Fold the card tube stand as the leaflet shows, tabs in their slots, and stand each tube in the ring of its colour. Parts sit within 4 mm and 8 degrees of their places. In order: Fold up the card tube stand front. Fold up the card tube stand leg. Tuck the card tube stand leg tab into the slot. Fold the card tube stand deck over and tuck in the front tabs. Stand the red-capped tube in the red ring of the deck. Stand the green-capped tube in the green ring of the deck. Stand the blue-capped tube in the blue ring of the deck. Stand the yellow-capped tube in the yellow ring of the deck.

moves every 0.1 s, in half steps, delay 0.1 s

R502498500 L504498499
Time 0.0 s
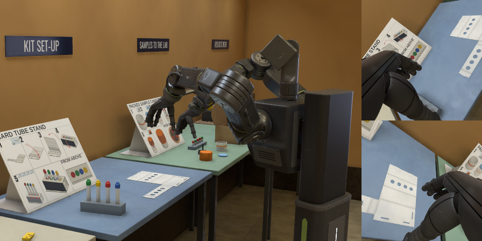C509 R507596744500600500430500571081t513490603i518589604m503590605r489590602l476588586e583527769 L487575672500600500571500429081t513510603i518411604m503411605r489410602l476412586e537535588

B502498505
B508492517
R504500501 L502498502 B517485534
B525478551
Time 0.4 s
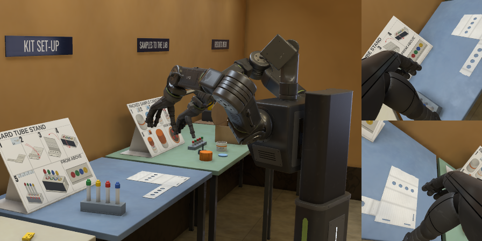C509 R504596743500600500426500568081t513490603i518589604m503590605r489590602l476588586e578527772 L487575670500600500574500433081t513510603i518411604m503411605r489410602l476412586e541535590

B531474562
B534471569
B535470571
B533472568
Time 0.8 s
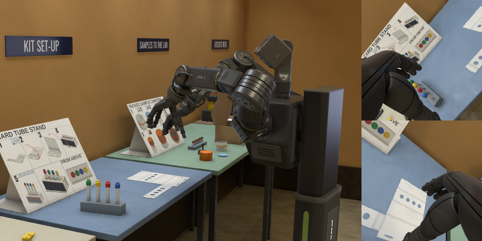C509 R491596741500600500415500552081t513490603i518589604m503590605r489590602l476588586e559527783 L489575667500600500585500448081t513510603i518411604m503411605r489410602l476412586e557535597

B529475560
B523481547
B515487531
B507494514
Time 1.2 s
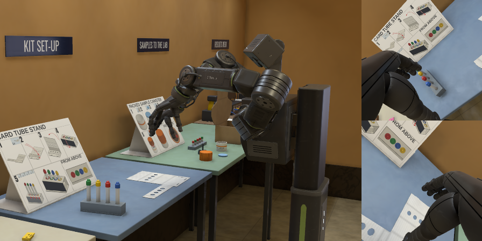C509 R482596738500600500408500540081t513490603i518589604m503590605r489590602l476588586e544527788 L490575664500600500592500460081t513510603i518411604m503411605r489410602l476412586e568535603

hold
hold
R502498500
hold
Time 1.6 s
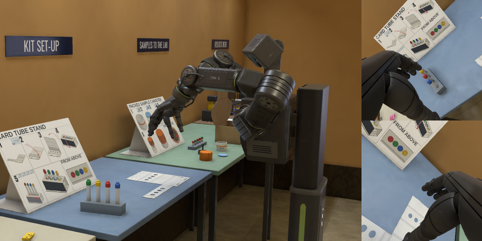C509 R482596737500600500408500539081t513490603i518589604m503590605r489590602l476588586e543527788 L491575662500600500592500461081t513510603i518411604m503411605r489410602l476412586e568535604

hold
Rm500499500
Ri498500500m500487500r500493501l500499501
R504498499i497500500m500460488r500468497l501483506
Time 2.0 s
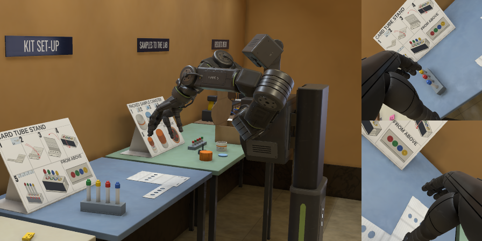C509 R482596737500600500408500539081t513490603i517589604m503586605r489588602l476588586e543527789 L490575663500600500592500461081t513510603i518411604m503411605r489410602l476412586e568535604

Ri496500500m501454471r501447475l505457499
Ri497500500m502466461r502456458l506448476
Rm502486470r501479463l504466460
Rr500498480
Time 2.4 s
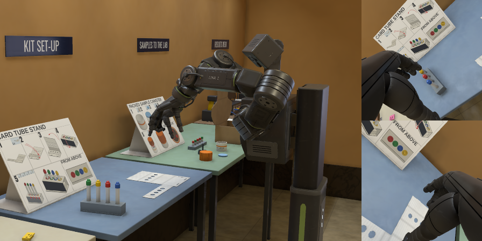C509 R482596737500600500408500539061t513490603i513589604m505538567r491534565l482532566e543527789 L490575663500600500592500461081t513510603i518411604m503411605r489410602l476412586e568535604

Rr500500492l500501485
Rr501500496
Rr501499497 Lm500501500
Li498500500m500513500r500507501l500501501
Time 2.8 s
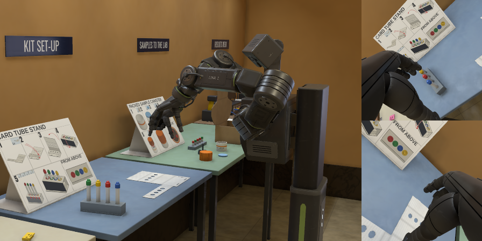C509 R482596737500600500408500539061t513489603i513589604m506537563r492534556l482533551e543527789 L491575663500600500592500461081t513510603i518411604m503411605r489410602l476412586e568535604

Rr500500499 Li497500500m500540488r500532497l501517506
Rl500500499 Li496500500m501546471r501553476l505543499
Li497500500m502534461r502545460l506552476
Lm502514470r501521460l504534460
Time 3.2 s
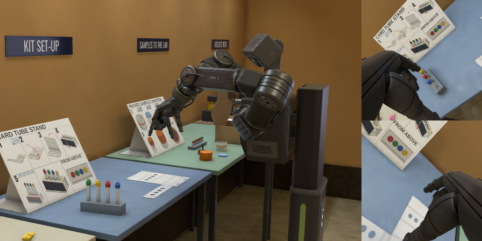C509 R482596737500600500408500539061t513489603i513589604m506537563r492534555l482533550e543527789 L491575663500600500592500461063t513510603i514411604m504460577r491463580l481457584e568535604

hold
Lr500500494l500499485
Lr500500498l500499496
R504500501498500500500 Lr500500498
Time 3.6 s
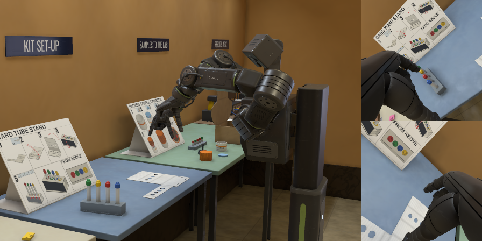C509 R482596737500600500408500539061t513489603i513589604m506537563r492534555l482533550e543527789 L491575663500600500592500461061t513511603i513411604m506463563r491467558l482467551e568535604

R509504496491504496500 Ll500500499
R519514485473514491500e498510514
R530524469450526485500e497516526
R543528455427540475500e499524538
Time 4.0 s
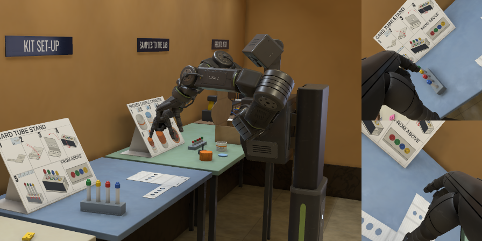C509 R484598734504599487411509545061t513489603i513589604m506537563r492534555l482533550e543528791 L491575663500600500592500461061t513511603i513411604m506463563r491466556l482467550e568535604

R553526440405556463500e499534553
R561514430387574449500e500546565
R562494424374594433500e505556576
R556468427363614414500e509568585
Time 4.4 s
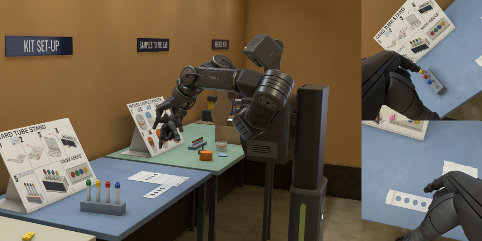C509 R494600721510572431440560553061t513489603i513589604m506537563r492534555l482533550e543534800 L490575663500600500592500461061t513511603i513411604m506463563r491466556l482467550e568535604

R539444442357630393500e516576590
R518426467353640370500e525584596
R493418503350646349500
R470426541350646329500
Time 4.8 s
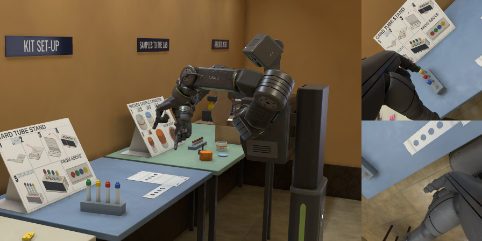C509 R496588712463504407525597494061t513489603i513589604m506537563r492534555l482533550e547546815 L491575663500600500592500461061t513511603i513411604m506463563r491466556l482467550e568535604

R453446579348642314500
R447476612346636308500
R451512637346628306500
R465546652345622310500e581592569 Le498500500
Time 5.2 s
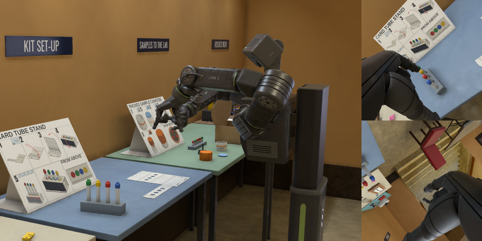C509 R486582730410519461540497408061t513489603i513589604m506537563r492534555l482533550e557561829 L490575663500600500592500461061t513511603i513411604m506463563r491466556l482467550e568535604

R483578653349618321500e583582560
R506598647355616334500e587572550
R526610637368612350500e582560539
R545612622384608367500e579550533
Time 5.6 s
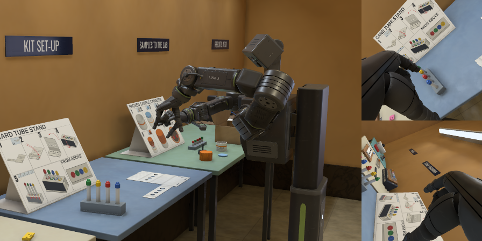C509 R486598755441575472441435451061t513489603i513589604m506537563r492534555l482533550e571574838 L491575663500600500592500461061t513511603i513411604m506463563r491466556l482467550e568535604

R559608604401600385500e573540525
R566596583418588402500e566530520
R564580564437574422500e552520513
R557562547454558439500e539510509
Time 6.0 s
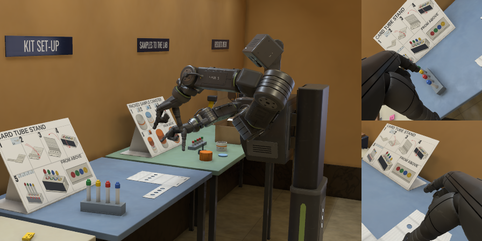C509 R496615770470583452405478520061t513489603i513589604m506537563r492534555l482533550e582580842 L491575663500600500592500461061t513511603i513411604m506463563r491466556l482467550e568535604

R541542532471542458500
R525524519484524475500
hold
hold
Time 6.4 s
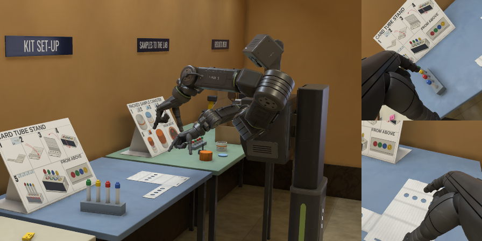C509 R502621774477581446408500539061t513489603i513589604m506537563r492534555l482533550e586581843 L491575663500600500592500461061t513511603i513411604m506463563r491466556l482467550e568535604

hold
R502500498500500500500
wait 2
R502498500 L500500500502502500500
L494500501504504499500
L484502501510508500500
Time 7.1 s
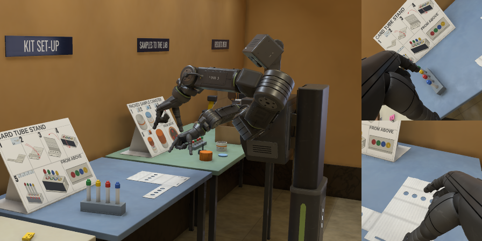C509 R502621773477581446408500539061t513489603i513589604m506537563r492534555l482533550e586581843 L490575663500600501592500460061t513511603i513411604m506463563r491466556l482467550e568536603

L471506505514514499500e459540478
L458512509521520498500e440560471
L445520514525524496500e418578471
L435530525529530495500e403590476
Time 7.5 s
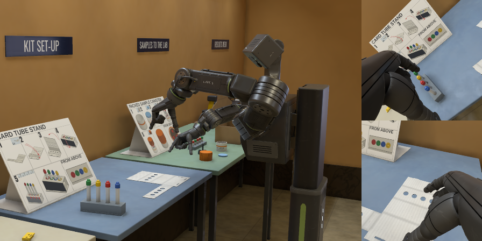C509 R502621774477581446408500539061t513489603i513589604m506537563r492534555l482533550e586580843 L485576664502600510588503453061t513511603i513411604m506463563r491466556l482467550e559544599

L426542540529536495500e386598488
L420554559529544495500e371602503
L416566582527550497500e356602523
L418576607525554498500
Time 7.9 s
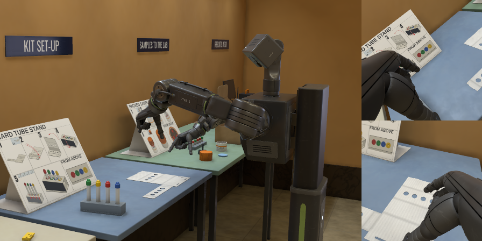C509 R502621773477581446408500539061t513489603i513589604m506537563r492534555l482533550e586581843 L472584672510596526576509436061t513511603i513411604m506463563r491466556l482467550e538561599

L425584635520558500500e339592571
L437588659514562502500e340582597
L453588681509566508500e344562622
L471584694502568513500e357546641
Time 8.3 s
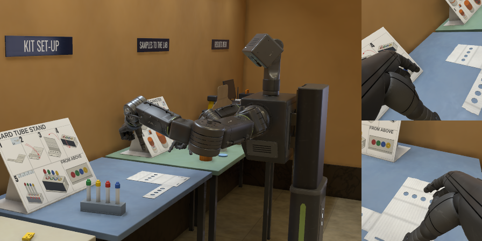C509 R502621773477581446408500539061t513489603i513589604m506537563r492534555l482533550e586580843 L460598694521593531550517415061t513511603i513411604m506463563r491466556l482467550e511576613

L489578699497568518500e372528656
L505572696492566521500e391508663
L518564684489564525500e411494667
L527556667487560528500e432484663
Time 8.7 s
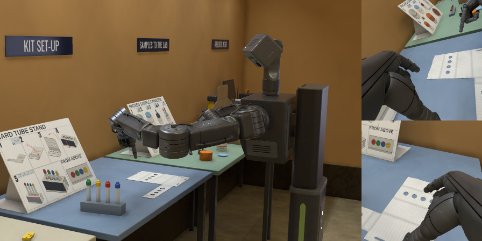C509 R502621774477581446408500539061t513489603i513589604m506537563r492534555l482533550e586580843 L457612727523595521512518402061t513511603i513411604m506463563r491466556l482467550e492579640

L530546648486556530500e452478652
L532538628488550530500e467470640
L528530605489544528500e480474624
L524520583489536526500e489474604
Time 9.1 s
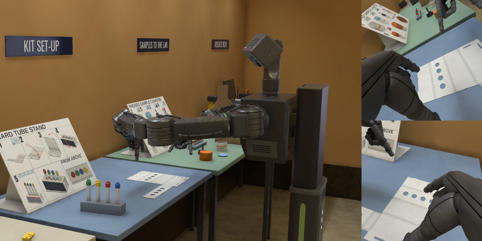C509 R502621774477581446408500539061t513489603i513589604m506537563r492534555l482533550e586580843 L462620751512599507477510403061t513511603i513411604m506463563r491466556l482467550e485574664

L520514560492528521500e496478577
L513508541495518515500
L508504522498510510500
L505500507499504504500
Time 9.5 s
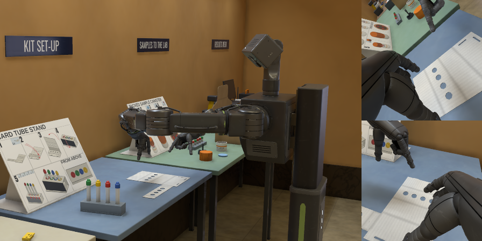C509 R502621774477581446408500539061t513489603i513589604m506537563r492534555l482533550e586580843 L464623761502600501462502408061t513511603i513411604m506463563r491466556l482467550e484571674

hold
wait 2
L500500498
hold
R502506498t500505501i500496501 L500506498
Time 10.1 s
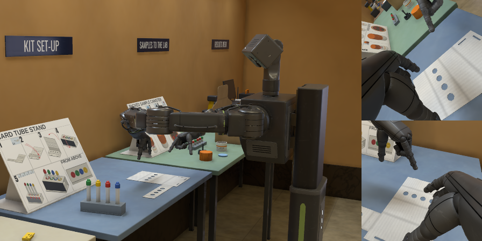C509 R502621774477581446408500539061t513489603i513589604m506537563r492534555l482533550e586580843 L464623762501600501461501408061t513511603i513411604m506463563r491466556l482467550e484571675

R502518498 L502516498t500488503i500512503m500500499r500500499l501500499
R502538498t500509501i500491501 L502536498t500498501i500502501l501500500
R503558496t500512500i500488500 L502558498t500495500i500504500
R503574496t500512500i500487500 L502576498t500496497i500506494
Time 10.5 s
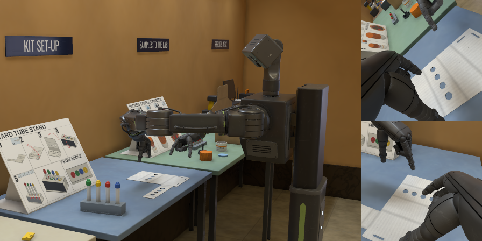C509 R502626774477581446408500539045t513500605i513578605m506537563r492534555l482533550e586583843 L464628762501600501461501408053t513505605i513416605m506463562r491466555l482467550e484574675

R503584496t500511500i500488500 L503584496t500490492i500511490m500500501e504542511
R502578498t500512500i500487500 L503578496t500488487i500508488
R502562498t500512500i500488500 L502562498t500490489i500508490
R502540498t500510500i500488500 L502542498t500490493i500510495
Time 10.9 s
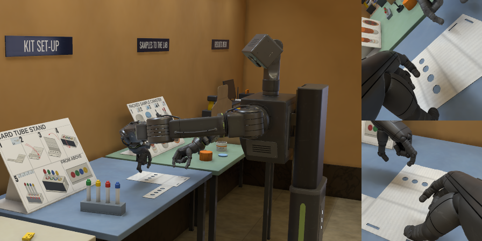C509 R502639773477581446408500539022t513514605i513562605m506537563r492534555l482533550e586590841 L464641762501600501461501408032t513491593i513430594m506463563r491466555l482467550e485581677

R502522498t500509500i500489500 Lt501491497i501510497
Rt500510500i500490500 Li501506498m500500499
Rt500510500i500495500 Lt501486496i502512495m500500497r500500498l500500498
Rt500504499i501495499 Lt500499500i500502500m499500500r501500500l500501500
